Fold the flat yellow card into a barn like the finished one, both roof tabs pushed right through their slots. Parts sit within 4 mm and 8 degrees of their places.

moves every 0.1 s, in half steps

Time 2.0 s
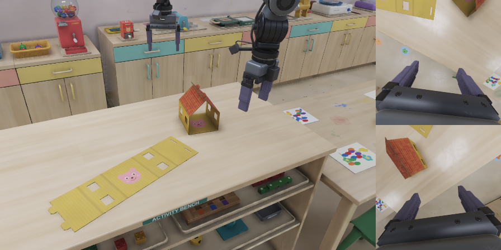C533 R482596526502600494400502499094e452500592 L552604436495600500570504571094e607480437

hold
B502500506
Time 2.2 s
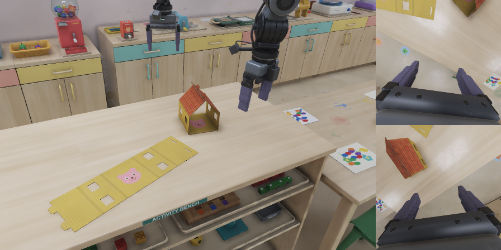C533 R482596526502600494400502499094e452500592 L552604436495600500570504571094e607480437

B507499520
B513499537
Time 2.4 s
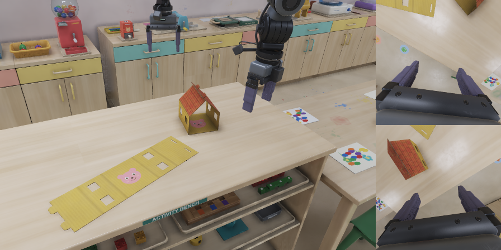C533 R482596523502600494400502495094e450500589 L556604435495600500567504574094e609480438

B518499551
B521499558
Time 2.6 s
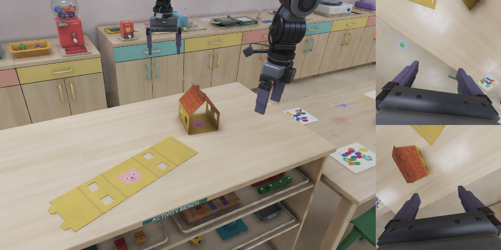C533 R483596514502600494401502487094e446500578 L564604433495600499560504580094e616480440

B521499558
B518498550
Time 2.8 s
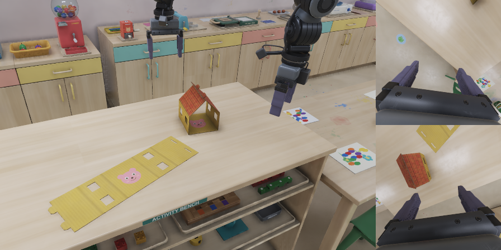C533 R485596505503600495402502478094e442500565 L572604431495600499553504585094e624480443

B512498536
B506498518
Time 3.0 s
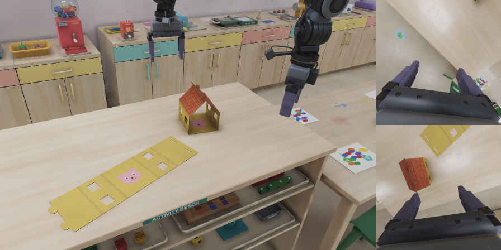C533 R486596500503600495404502473094e440500557 L577604431495600499549504587094e629480446

hold
hold
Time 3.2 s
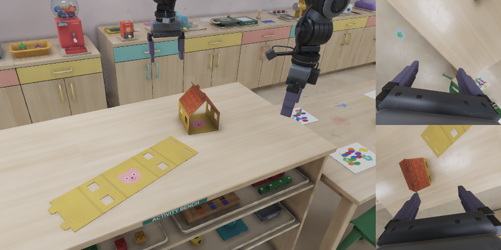C533 R486596501503600495404502473094e440500556 L577604431495600499549504587094e630480447

hold
hold
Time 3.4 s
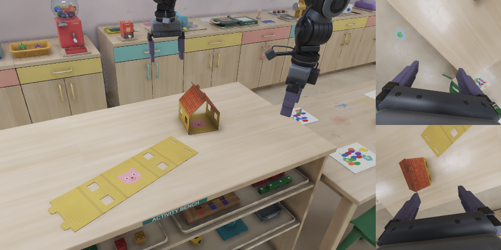C533 R486596501503600495404502473094e440500556 L577604431495600499549504587094e630480447

hold
R493500497498502501500 L494500502503496508468
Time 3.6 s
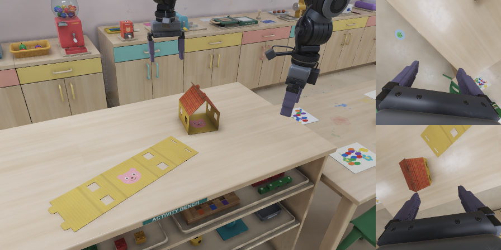C533 R486596501503600494404501473094e440500556 L577604431494600499549504587094e630480447

R487502494496504500500 L485500502506494517500
R479504492493504500500e494502506 L476500503508490528500e520494513
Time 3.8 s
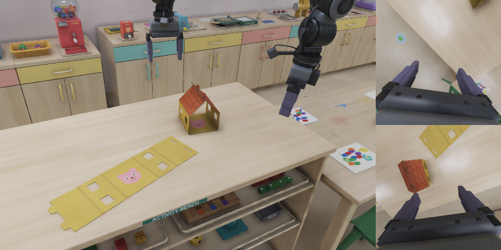C533 R484596500503600492403501475094e439500557 L575604432486599501546505589094e634482449

R471504488491506501500e486502519 L469500503511486536500
R463502483488508500500 L464496504515484543500
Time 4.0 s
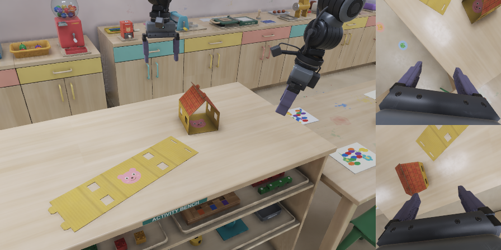C533 R480597498502599489403499478094e438500559 L571604432471596505539507592071e634479450

R453504482486510500500 L454496506523478554500
R444506479484514501500 L442492506527472566500
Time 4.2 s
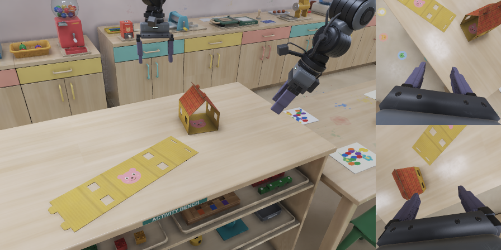C533 R474597496501599483402498482094e435501563 L565603433450586510529506596062e636479450

R439506475482514502500 L438490506535470570500
R436506474482514502500 L436488507541468569500
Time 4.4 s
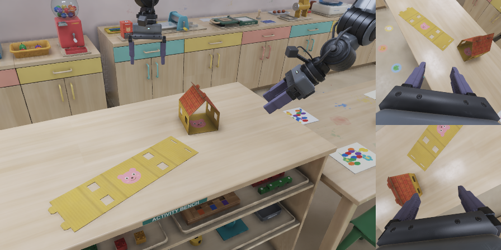C533 R468598493500597476401497488094e433501567 L558602433428568514517498599062e638486452

R437508476482514502500 L432488508549468562500
R437506476481514503500 L429488507555470553500
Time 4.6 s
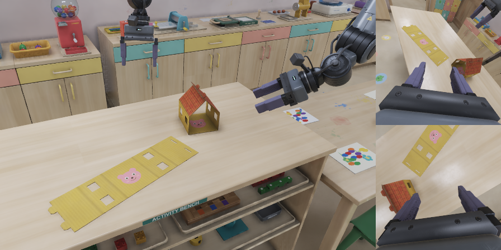C533 R461599490497595470400495493094e431502570 L551600434413547516507481598062e641498456

R437506476481514503500 L424492508564474538500
R437506476482514502500 L420494508574480519500
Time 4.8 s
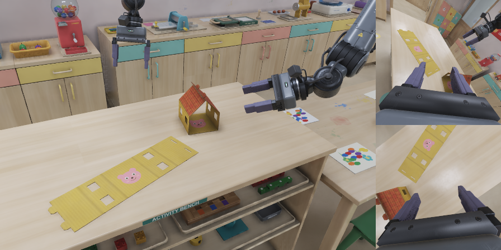C533 R454600488495593463400494499094e429504574 L542600435407532518502456590062e642511460

R438504473481514500500 L420498508575490495500
R438504473479514501500 L424504510572498471500
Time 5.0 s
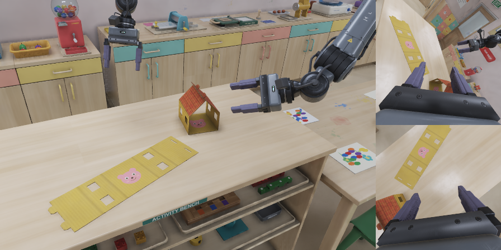C533 R447600485492590457400494505094e428505577 L533600436408530525498432574062e638519461

R440504476482514502500 L433508510562504456500
R445504480484514501500 L444510512551510449500
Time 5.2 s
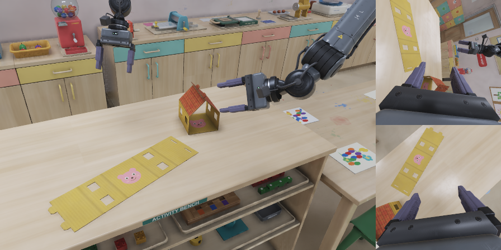C533 R440600482489587452401494511094e427507580 L526601438415539535486419557062e632522457

R447502479484512501500 L450508511540514444500
R449504480485510502500 L453508511534514441500
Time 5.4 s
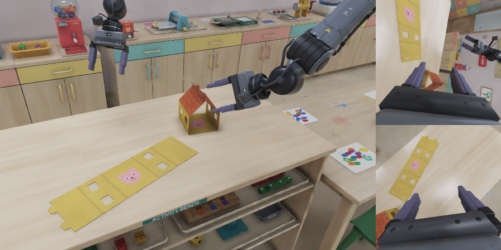C533 R434601480487584447401494516094e427508582 L520602439427550546471416545062e623523452

R448504481485512502500 L451510512524514437500
R447504479484512501500 L444512512514516432500
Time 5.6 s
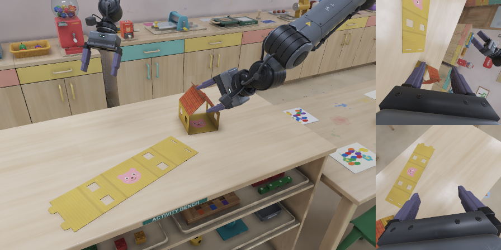C533 R428601478484581443402495521094e427509583 L515603440443562554453422540062e610525448

R444504479482512502500e500508504 L435510510500516429500
R438504478482514502500e504512502 L424510503473512434500e352464473
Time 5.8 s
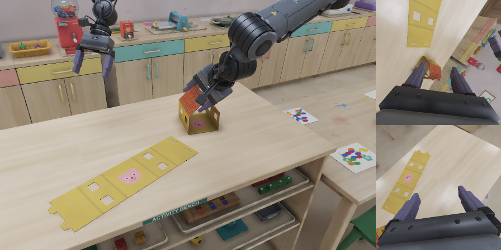C533 R422602475480577439403496526094e427511584 L507604441464576555436438545062e591524444

R438502478482514502500 L421512495446508449500e386448480
R441504478482514502500 L423512487426502473500e440464491
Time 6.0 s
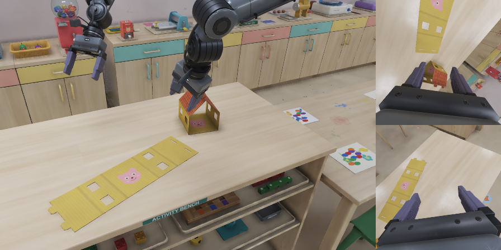C533 R415602472476572435405497531094e428513584 L498605440479591535429461559062e578518441

R440506476481514503500 L425510486418496498500e483494499
R438506478481514503500 L430506487418494516500e510516505
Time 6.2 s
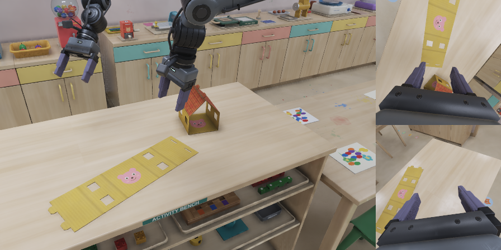C533 R408603470472567431407499536094e429515583 L489606438477597505429480567062e575517441

R441504481482514502500 L435500487423496528500
R445502480484512501500 L443494489432496531500
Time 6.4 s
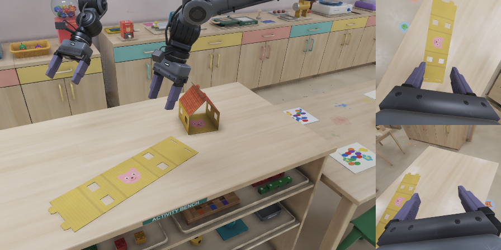C533 R401603468468562429409501541094e431518582 L482606437467592477429492570062e577519442

R454504484487512501500 L455492493444496531500
R469502489489508502500 L472496497460498523500
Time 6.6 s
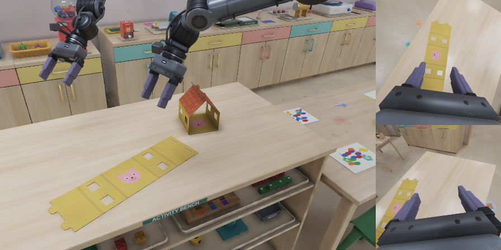C533 R396604466465559427411503545094e433521580 L478605436458582460429498570062e578521443

R481500493493504500500 L486498497475498513500
R491498496497502499500
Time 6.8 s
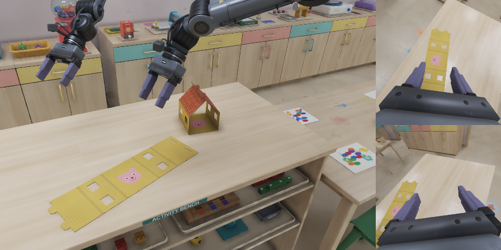C533 R395603465465557426411504546094e433522579 L477604436456577454428500570062e578522443

hold
hold
